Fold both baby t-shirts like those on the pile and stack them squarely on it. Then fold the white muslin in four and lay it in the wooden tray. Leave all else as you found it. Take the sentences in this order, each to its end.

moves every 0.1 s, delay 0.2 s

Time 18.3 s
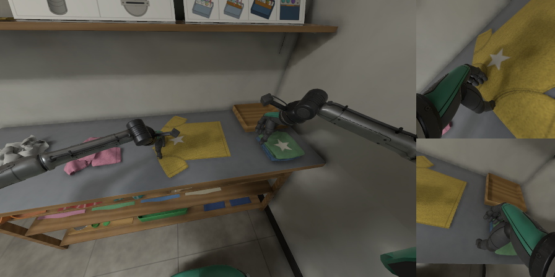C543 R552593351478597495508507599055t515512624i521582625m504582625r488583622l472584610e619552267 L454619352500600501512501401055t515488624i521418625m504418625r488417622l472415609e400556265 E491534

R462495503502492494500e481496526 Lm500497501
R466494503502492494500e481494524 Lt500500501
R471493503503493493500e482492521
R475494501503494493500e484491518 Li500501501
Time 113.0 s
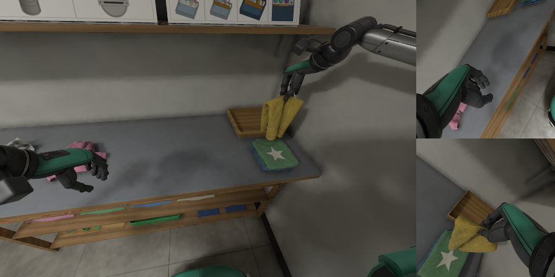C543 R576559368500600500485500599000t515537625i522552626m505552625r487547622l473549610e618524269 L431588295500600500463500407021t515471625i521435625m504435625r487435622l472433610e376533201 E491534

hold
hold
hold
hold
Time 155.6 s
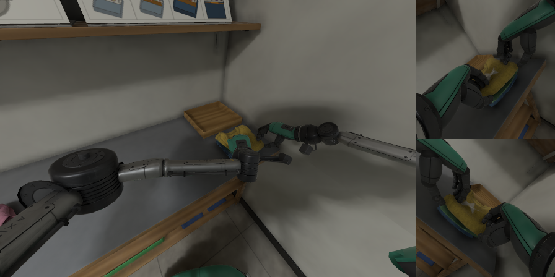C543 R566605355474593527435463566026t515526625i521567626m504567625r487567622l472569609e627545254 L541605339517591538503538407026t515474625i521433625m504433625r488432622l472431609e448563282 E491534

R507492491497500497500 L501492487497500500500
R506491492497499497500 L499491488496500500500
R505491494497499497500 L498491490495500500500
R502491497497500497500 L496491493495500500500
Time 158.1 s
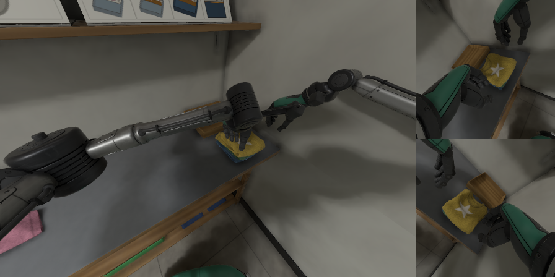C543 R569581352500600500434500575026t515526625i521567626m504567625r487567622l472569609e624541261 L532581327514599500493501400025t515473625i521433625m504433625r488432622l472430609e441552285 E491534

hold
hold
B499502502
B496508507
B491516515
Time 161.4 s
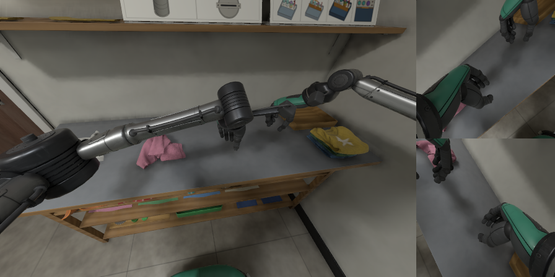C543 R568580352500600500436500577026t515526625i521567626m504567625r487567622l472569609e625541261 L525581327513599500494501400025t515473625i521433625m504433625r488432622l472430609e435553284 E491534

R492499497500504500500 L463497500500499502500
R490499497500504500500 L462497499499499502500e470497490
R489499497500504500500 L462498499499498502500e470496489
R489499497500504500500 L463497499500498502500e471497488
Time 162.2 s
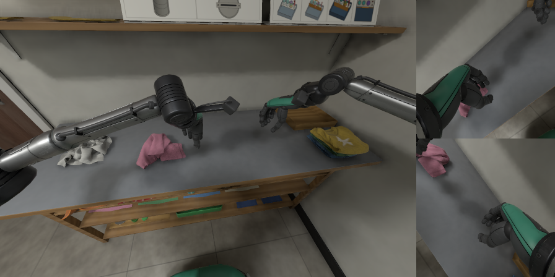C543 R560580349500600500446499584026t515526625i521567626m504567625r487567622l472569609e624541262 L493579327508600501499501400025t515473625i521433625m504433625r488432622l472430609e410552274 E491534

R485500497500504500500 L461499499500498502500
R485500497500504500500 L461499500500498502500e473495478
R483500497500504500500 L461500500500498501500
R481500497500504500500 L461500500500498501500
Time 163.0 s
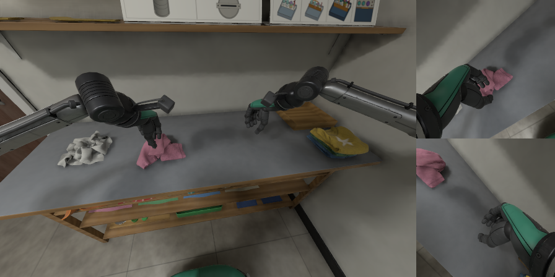C543 R544580347499600500456499590026t515526625i521567626m504567625r487567622l472569609e619543270 L459579327503600500506500400025t515473625i521433625m504433625r488432622l472430609e390550255 E491534

R469502497500504500500 L460502500500497501500
R467502497500503500500e482501521 L459502500500497502500
R466502497500503500500 L459502500500497501500
R466502497500504499500 L460502500500497501500
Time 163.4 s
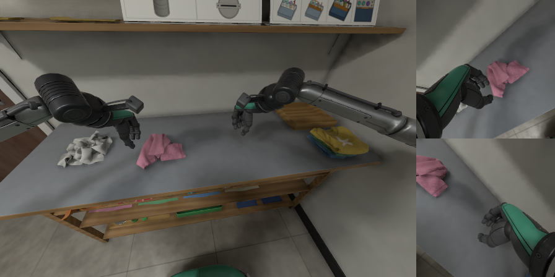C543 R531581346499600500461500592026t515526625i521567626m504567625r487567622l472569609e612545278 L442580327501600500510500401025t515473625i521433625m504433625r488432622l472430609e383549244 E491534

R468502496500503500500 L465502500500497501500
R473501497500502500500 L471502500500497501500
R480501498500502500500 L478502499
R486501499 L485500499500498500500
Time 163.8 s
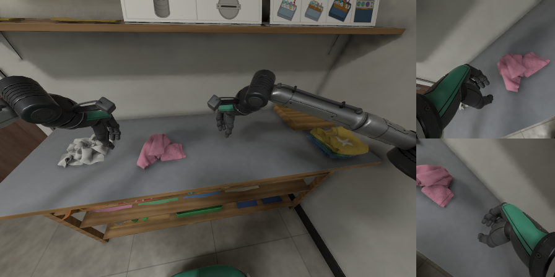C543 R517582345500600500466500594026t515526625i521567626m504567625r487567622l472569609e603546287 L427581327500600500514500401025t515473625i521433625m504433625r488432622l472430609e379547235 E491534

R493500499 L492499500
hold
hold
hold
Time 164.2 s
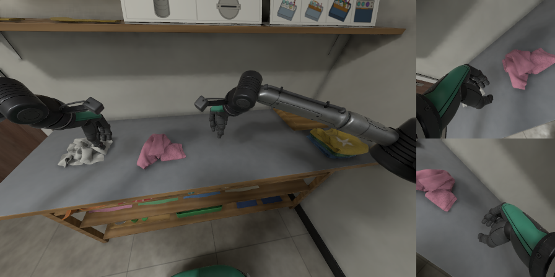C543 R513583344500600500467500594026t515526625i521567626m504567625r487567622l472569609e600547289 L422581327500600500516500401025t515473625i521433625m504433625r488432622l472430609e378546232 E491534

hold
L503501500500498501500t500503500i500498500m500498500r500498500l500497500
L507503501500495501500t500505500i500495500m500495500r500495500l500495500
R500500500500501500500 L510505502500492500500e503501511
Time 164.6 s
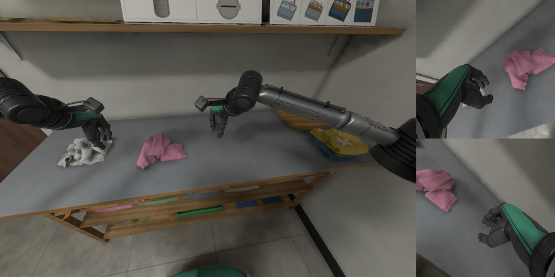C543 R513583344500600500467500594026t515526625i521567626m504567625r487567622l472569609e600547289 L423581327500600500517500402026t515474625i521433625m504433625r488432622l472430609e379546233 E491534

L512507502500489500500
L515509502501487500500
L517512502501485500500
L518514503500484501500
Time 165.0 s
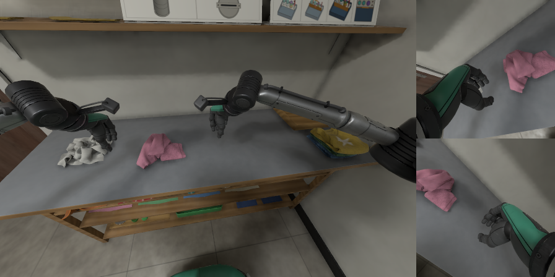C543 R513582344500600500468500595026t515526625i521567626m504567625r487567622l472569609e600547289 L428584328500600501532501405035t515478625i521428625m504428625r488427622l472426609e381548239 E491534

L517513503500485501500
L515514503500486501500
L513515502500487500500
L513515502500488500500
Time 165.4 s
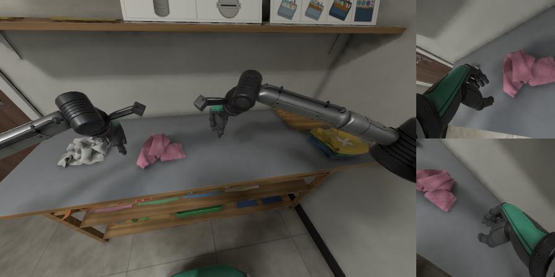C543 R513582344500600500467500595026t515526625i521567626m504567625r487567622l472569609e600547289 L435590329499600501553501415035t515478625i521428625m504428625r488427622l472426609e386553248 E491534

L511515502500488501500
L510516502501488501500
L510518503501489501500
L509519503501489501500
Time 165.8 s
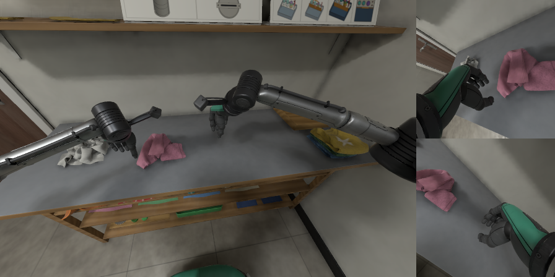C543 R513582344500600500467500595026t515526625i521567626m504567625r487567622l472569609e600547289 L440597330499600501568502426035t515478625i521428625m504428625r488427622l472426609e392557255 E491534

L508519503501489501500e514508512
L506519503500491501500e512507510
L505518504500493500500e511508508
L503518503500495500500e508508504
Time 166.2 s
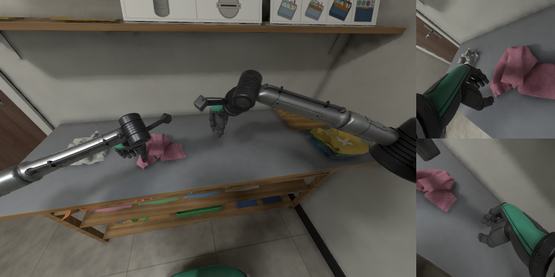C543 R513582344500600500467500595026t515526625i521567626m504567625r487567622l472569609e600547289 L443605332497600502578503438035t515478625i521428625m504428625r488427622l472426609e398561260 E491534

L502515501
L501513500
L501513500
L500511500
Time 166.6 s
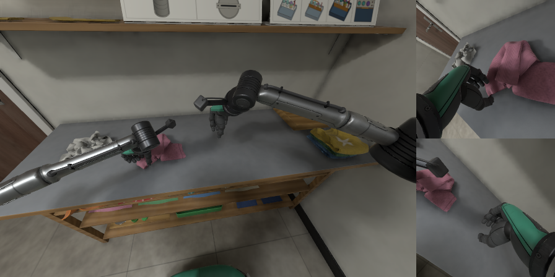C543 R513583344500600500467500595026t515526625i521567626m504567625r487567622l472569609e600547289 L444612333497600501581503441035t515478625i521428625m504428625r488427622l472426609e400565261 E491534

L500508500
L500505500
L500504500
hold
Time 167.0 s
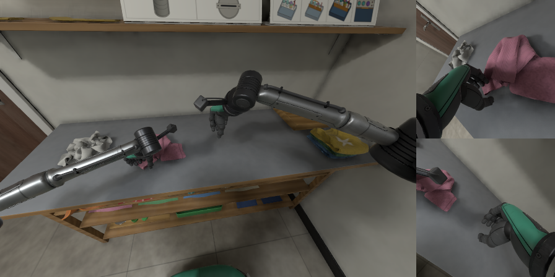C543 R513583344500600500467500595026t515526625i521567626m504567625r487567622l472569609e600547289 L444616333497600501581503441035t515478625i521428625m504428625r488427622l472426609e401566261 E491534

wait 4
L500499499
hold
hold
hold
L500500500
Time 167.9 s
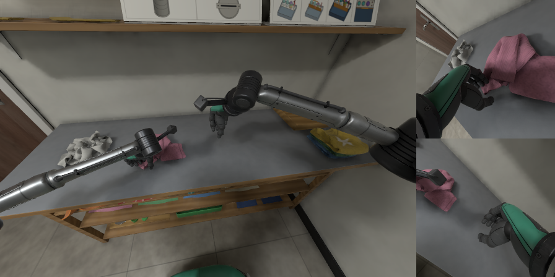C543 R513583344500600500467500595026t515526625i521567626m504567625r487567622l472569609e600547289 L444617333497600501581503441035t515478625i521428625m504428625r488427622l472426609e401566261 E491534

L500501500
L500502500
L500503500
L500503500
L500503500
L500502500
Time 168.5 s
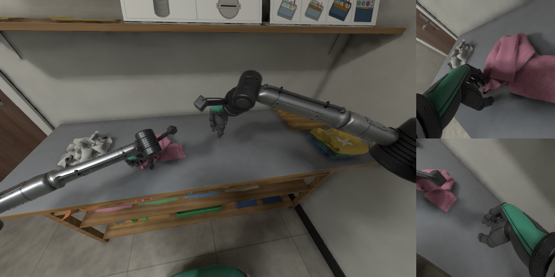C543 R513583344500600500467500595026t515526625i521567626m504567625r487567622l472569609e600547289 L444618333497600501581503441035t515478625i521428625m504428625r488427622l472426609e401567261 E491534

L500502500
L500503499
hold
hold
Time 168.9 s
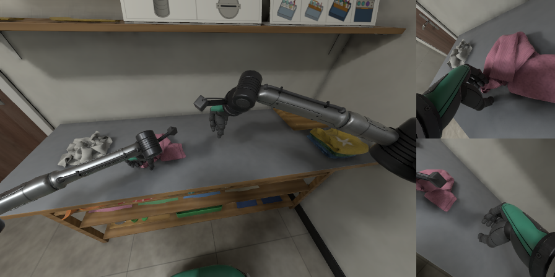C543 R513582344500600500467500595026t515526625i521567626m504567625r487567622l472569609e600547289 L444619333497600502581503441035t515478625i521428625m504428625r488427622l472426609e401567261 E491534

hold
L499502500t500493500i500504500m500505500r500506500l500505500
hold
Li500505500r500506500l500505500
Lt500494500i500505500m500505500r500506500l500505500
Lt500495500i500505500m500505500r500506500l500505500
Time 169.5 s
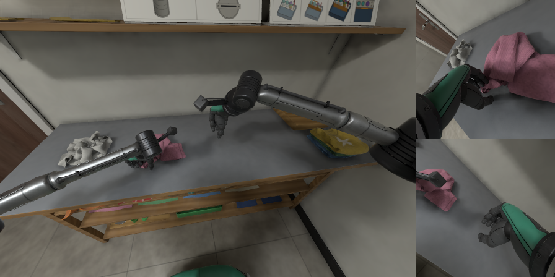C543 R513583344500600500467500595026t515526625i521567626m504567625r487567622l472569609e600547289 L444619333497600502581503441028t515473625i521429625m504432625r488432622l472430609e401567261 E491534

Lt500495500i500506500m500505500r500506500l500505500
Lt500495500i500507500m500505500r500506500l500505500
Lt500494500i500507500m500505500r500506500l500505500
Lt500494500i500508500m500505500r500506500l500505500
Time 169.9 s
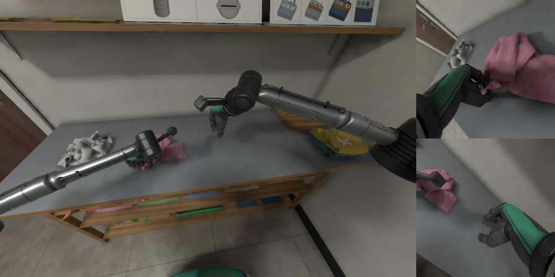C543 R513583344500600500467500595026t515526625i521567626m504567625r487567622l472569609e600547289 L444619333497600502581504441018t515468625i521433626m504436625r488439622l472436609e401567261 E491534

Lt500494500i500509499m500506500r500506499l500505500
Lt500494500i500504499m500506500r500506499l501505500
Lt500494500m500506500r500506500l501505500
Lt500493499i500500499m500507499l500505500
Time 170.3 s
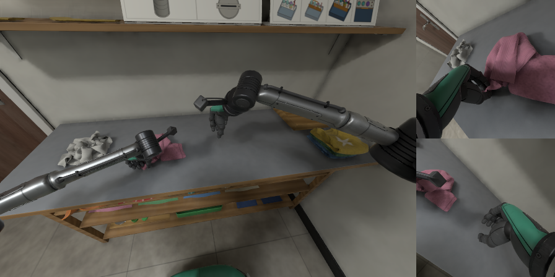C543 R513582344500600500467500595026t515526625i521567626m504567625r487567622l472569609e600547289 L444618333497600502581504441007t515462625i521438627m504442626r488447622l472442609e401567261 E491534

L501503499t500493499m500501499r500504500l500505500
Lt501492497i500506499m500503499r500498500l500501500
Lt502479491i499514496m500506497
Lt504468482i499520492m501511495l500499500
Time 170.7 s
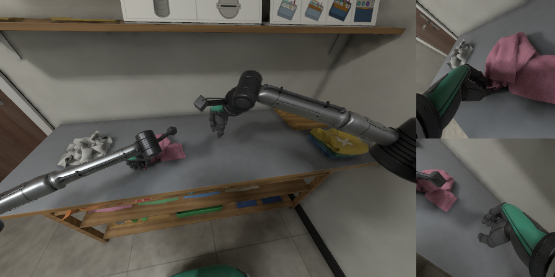C543 R513582344500600500467500595026t515526625i521567626m504567625r487567622l472569609e600547289 L444619333497600502581504441000t515456625i521438626m504444626r488452622l472448609e401567261 E491534

Lt504466480i499521491m501511494r500499500
hold
L500503500
Lt503469482m500509496
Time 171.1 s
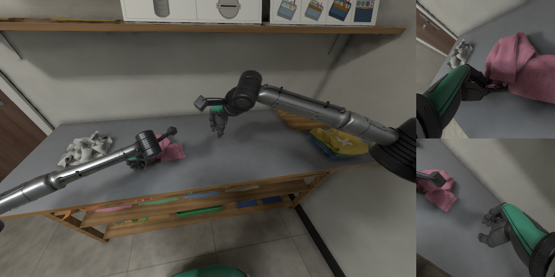C543 R513582344500600500467500595026t515526625i521567626m504567625r487567622l472569609e600547289 L444619333497600502581504441000t517453624i523440626m504446625r488449622l472447609e401567261 E491534

L499502501
hold
L499503501
L499503501l500501500
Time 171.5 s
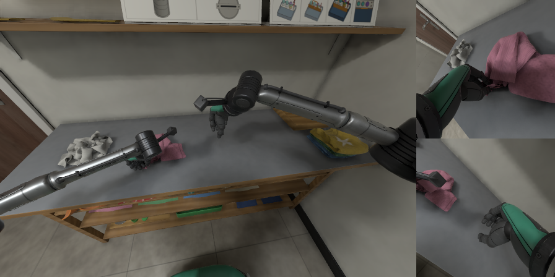C543 R513582344500600500467500595026t515526625i521567626m504567625r487567622l472569609e600547289 L444619333497600502581504441000t517452623i524440625m503450623r488449622l472447609e401567261 E491534

L499502501
L499502502
L498503502
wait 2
L499502501
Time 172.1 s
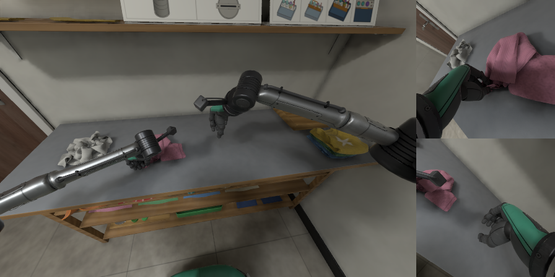C543 R513582344500600500467500595026t515526625i521567626m504567625r487567622l472569609e600547289 L443619334497600502581504441000t517452623i525441625m503450623r488449622l472448609e401567261 E491534

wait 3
L499503500
hold
hold
L499499500
L499498500
L498495501
L498491500500501500500t503470482
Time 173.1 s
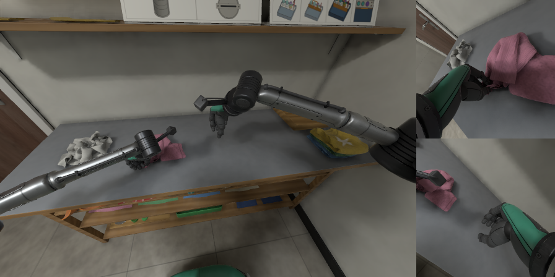C543 R513583344500600500467500595026t515526625i521567626m504567625r487567622l472569609e600547289 L443618333497600502581503441000t517452623i525440626m503450623r488449622l472448609e401567261 E491534

L497486499501502500500
L496484498501503500500
L494482499500504500500
L492481499499505500500
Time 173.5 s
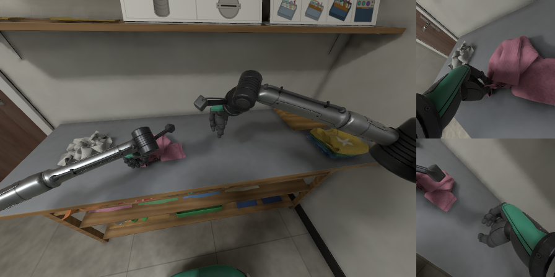C543 R513582344500600500467500595026t515526625i521567626m504567625r487567622l472569609e600547289 L442614333497600502579504439000t517451623i525440626m503450623r488449622l472448609e399565259 E491534

L490478499500507500500
L486477499500510500500
L483476500500512500500
L482476500500513499500
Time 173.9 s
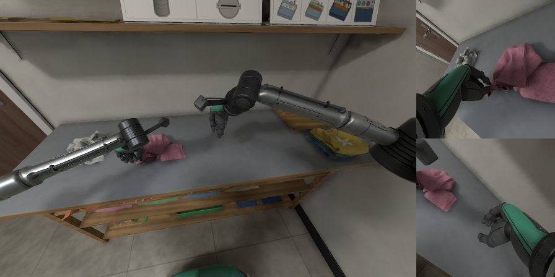C543 R513583344500600500467500595026t515526625i521567626m504567625r487567622l472569609e600547289 L438605333497600503574504432000t517451623i525440626m503450623r488449622l472448609e393560256 E491534

L482477501500514499500e483483482
L483479501500513500500e485483483
L485481501500512500500
L486483502500512500500
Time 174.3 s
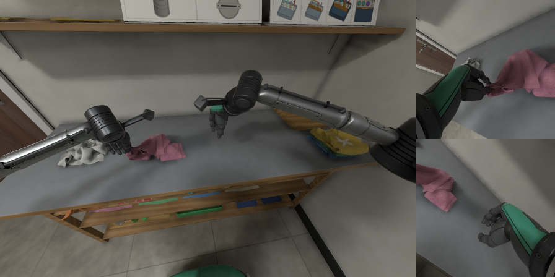C543 R513582344500600500467500595026t515526625i521567626m504567625r487567622l472569609e600547289 L431595333498600503559504419000t517451623i525440626m503450623r488449622l472448609e386554248 E491534

L486483503500511500500
L486485503500511500500
L486486503500511499500
L487487503500511499500
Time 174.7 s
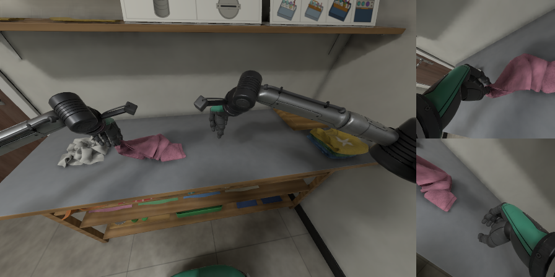C543 R513583344500600500467500595026t515526625i521567626m504567625r487567622l472569609e600547289 L425588334498600503544504410000t517451623i525440626m503450623r488449622l472448609e382550242 E491534

L489488503501509500500
L491491503501507500500
L493494503500506500500
L495496502500504500500
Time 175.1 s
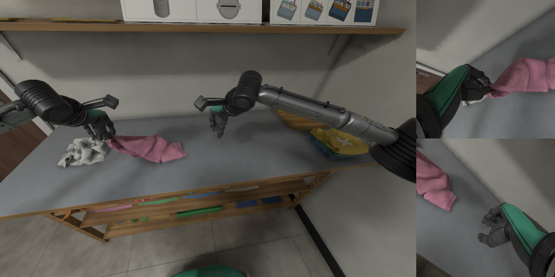C543 R513583344500600500467500595026t515526625i521567626m504567625r487567622l472569609e600547289 L419583336499600504530504405000t516451623i525440626m503450623r488449622l472448609e380547238 E491534

L498498501500502500500
hold
hold
hold
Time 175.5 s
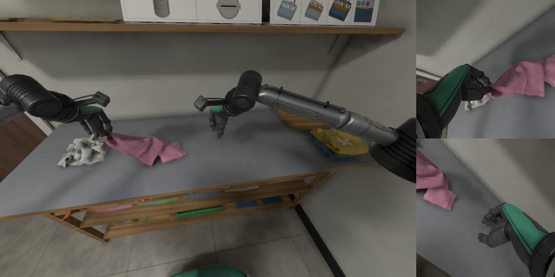C543 R513583344500600500467500595026t515526625i521567626m504567625r487567622l472569609e600547289 L418582337499600504525504403000t516450623i525440626m503450623r488449622l472448609e380547238 E491534

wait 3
R495501498t500495500i500505500m500505500r500505500l500506500
R488502497500499500500
R481505495
R476506494501499500500
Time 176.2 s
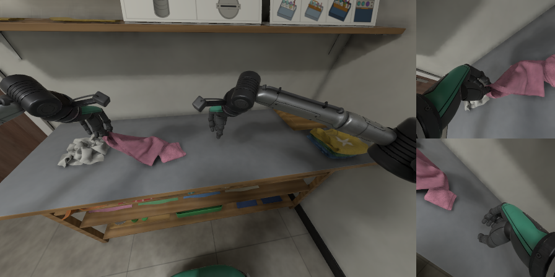C543 R511583344500600500467500594032t515523625i521570626m504571625r487571622l472573609e598547290 L418582337499600504525504403000t516450623i525440626m503450623r488449622l472448609e380547238 E491534

R469508492
R465510491500499500500
R464511491500498500500
R465511491e473504511
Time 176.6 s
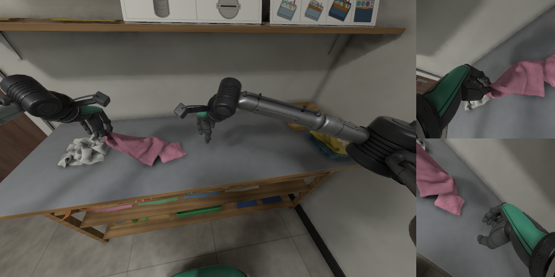C543 R498587341500600500466500594036t515521625i521572626m504572625r487572622l472575609e589550295 L418582337499600504525504403000t516450623i525440626m503450623r488449622l472448609e380547238 E491534

R466511492501499501500e473503509
R467510493
R469511493
R470512493
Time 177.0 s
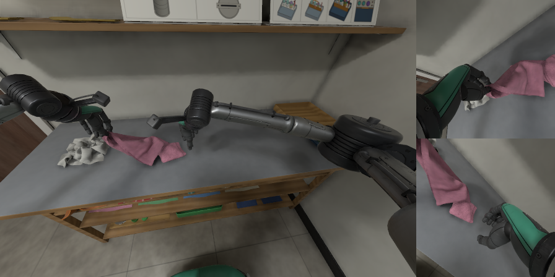C543 R483591337499600501464499593036t515521625i521572626m504572625r487572622l472575609e577552299 L418582337499600504525504403000t516450623i525440626m503450623r488449622l472448609e380547238 E491534

R471511494
R472511495
R473512495
R473512496501500501500e475503501
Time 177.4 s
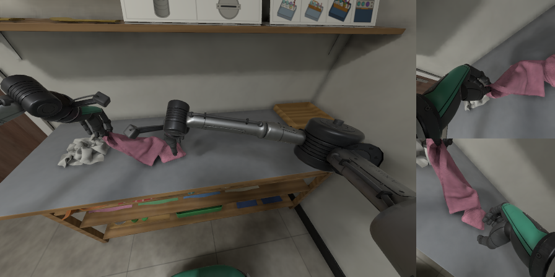C543 R470597335500600501464499593036t515521625i521572626m504572625r487572622l472575609e565555301 L418582337499600504525504403000t516450623i525440626m503450623r488449622l472448609e380547238 E491534

R473512497
R473512497501501500500
R474513497501502500500
R476513498
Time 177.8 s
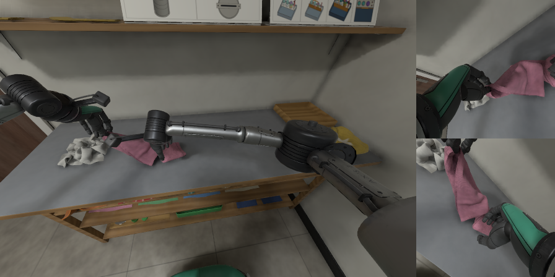C543 R459602333499600502464498593036t515521625i521572626m504572625r487572622l472575609e553557300 L418582337499600504525504403000t516450623i525440626m503450623r488449622l472448609e380547238 E491534

R480513499501501501500
R484513499
R489513499500501500500
R493512500
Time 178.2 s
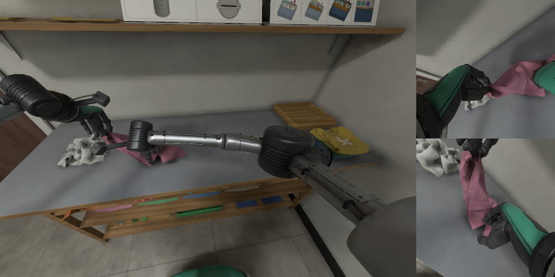C543 R450608333499600503466497594036t515521625i521572626m504572625r487572622l472575609e544559298 L418582337499600504525504403000t516450623i525440626m503450623r488449622l472448609e380547238 E491534

R496512500
R497512499e497502498
R498511500
R498508500
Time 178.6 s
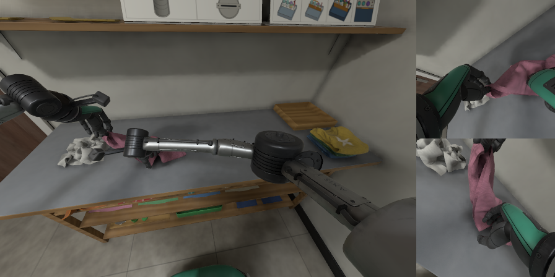C543 R447614333500600502467498594036t515521625i521572626m504572625r487572622l472575609e541561297 L418582337499600504525504403000t516450623i525440626m503450623r488449622l472448609e380547238 E491534

R499507500
R500504500
hold
hold
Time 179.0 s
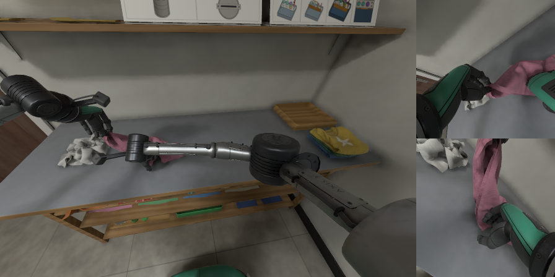C543 R447617333499600502467498594036t515521625i521572626m504572625r487572622l472575609e540562296 L418582337499600504525504403000t516450623i525440626m503450623r488449622l472448609e380547238 E491534

R500500500
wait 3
R500501499
R500502500
R500503500
R500503500
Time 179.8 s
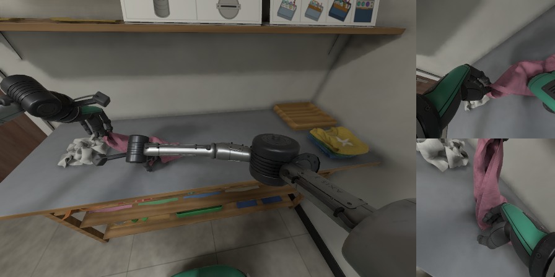C543 R447618333499600503467497594036t515521625i521572626m504572625r487572622l472575609e540563296 L418582337499600504525504403000t516450623i525440626m503450623r488449622l472448609e380547238 E491534

R500503500
R500502500
R501502499
R501502499
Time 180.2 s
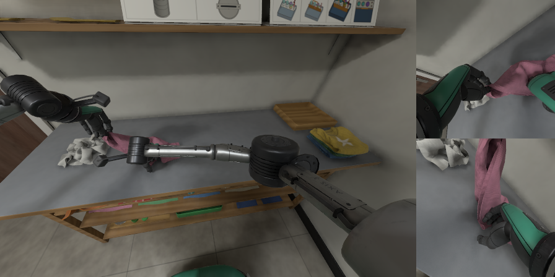C543 R447619333499600503467497594036t515521625i521572626m504572625r487572622l472575609e540563296 L418582337499600504525504403000t516450623i525440626m503450623r488449622l472448609e380547238 E491534

R500502500
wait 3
Rt500507500i500494500m500495500r500495500l500495500
hold
Ri500494500r500495500l500495500
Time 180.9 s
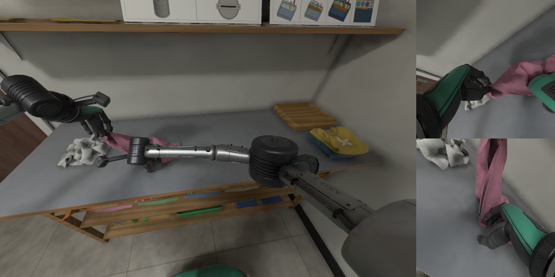C543 R447619333499600503467497594036t515521625i521572626m504572625r487572622l472575609e540564296 L418582337499600504525504403000t516450623i525440626m503450623r488449622l472448609e380547238 E491534

R500502501t500507499i500494499m500495500r500495500l500495500
Ri500494499m500495500r500495500l500495500
Rt500505500i500494500r500495500l500495500
Rt500503500m500495500r500495500l500495500
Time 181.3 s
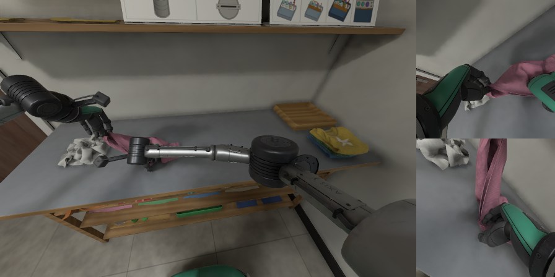C543 R446619334499600503467497594023t515528624i521566625m504566625r487566622l472568609e540564296 L418582337499600504525504403000t516450623i525440626m503450623r488449622l472448609e380547238 E491534

Rt500503500i500495500m500495500r500495500l500495500
Rt500504500i500493499m500495500r500495500l500495500
R501502499t500504500i500493499m500495500r500495500l500495500
Rt500504500i500493499m500495500r500495500l500495500
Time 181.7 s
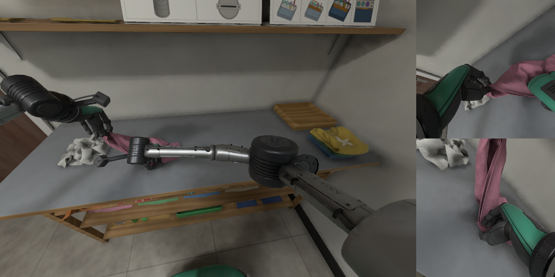C543 R446619334499600503467497594014t515533624i521562626m504561625r487559622l472562609e540564296 L418582337499600504525504403000t516450623i525440626m503450623r488449622l472448609e380547238 E491534

R501503499t500505500i500494500m500495500r500495500l501495500
Ri500495500m500495500r500495500l501495500
Rt500505500i500494500m500495500r500495500l500495500
Rt500505500i500493499m500495500r500495500l500495500
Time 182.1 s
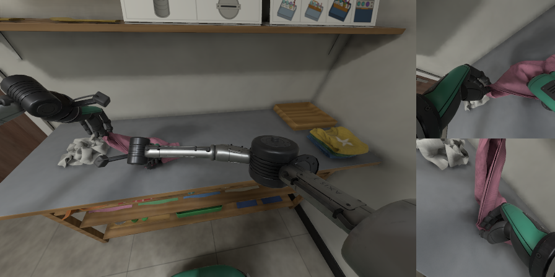C543 R446619334499600503467497594003t515538624i521556626m504555625r487554622l472556609e540564296 L418582337499600504525504403000t516450623i525440626m503450623r488449622l472448609e380547238 E491534

Rt500506500i500497499m500494500r500496500l500495500
Rt500507499m500499499
Rt501508497i499494498m500497498
R501503499t502522491i499486495m501493496
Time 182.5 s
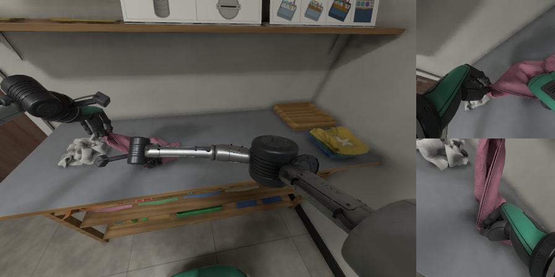C543 R446619334499600503467497594000t515539626i521552626m504553627r487548622l472550609e540563296 L418582337499600504525504403000t516450623i525440626m503450623r488449622l472448609e380547238 E491534

Rt504534483i498479491m501488495
Rt505539479i497477489m501488494
R500503499i496480490m501488494
R500503500
